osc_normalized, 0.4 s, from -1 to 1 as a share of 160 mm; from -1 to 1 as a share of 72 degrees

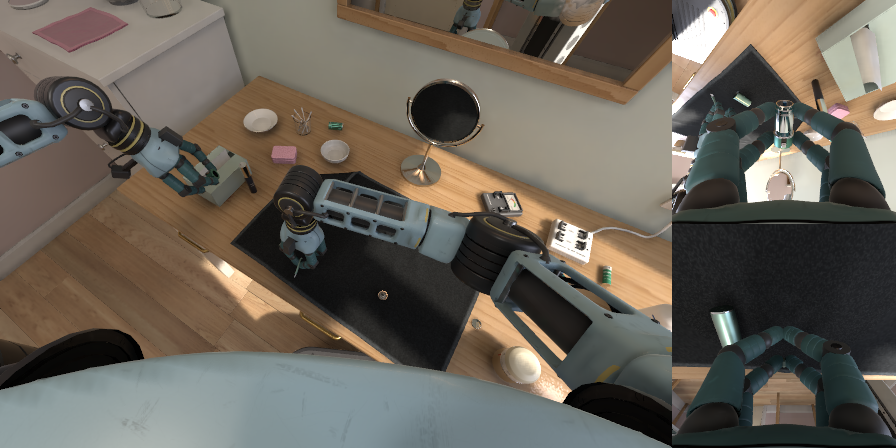R 357 105 34, -10 5 -99, -42 -91 0, 0, tips 19 -7 131, 19 6 130, -19 8 131, -19 -8 131. L 452 313 174, 18 -39 -90, 90 43 0, 14, tips 19 15 130, 19 -15 130, -19 -17 130, -19 16 130. Base. Head 6 60. Camera 119 9 618, 49 5 -87, 10 -100 0

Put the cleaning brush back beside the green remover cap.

[0.021, -0.012, -0.045, -0.039, -0.086, -0.001, 1.00, 0.000, 0.000, 0.000, 0.000, 0.000, 0.000, 0.000, 0.000, 0.000, 0.000, 0.000, 0.000, 0.000, 0.000, 0.000, 0.000, 0.000, 0.000, 1.00, 0.000, 0.000, 0.000, 0.000, 0.000, 0.000, 0.000, 0.000, 0.000, 0.000, 0.000, 0.000, 0.000, 0.000, 0.000, 0.000, 0.000]
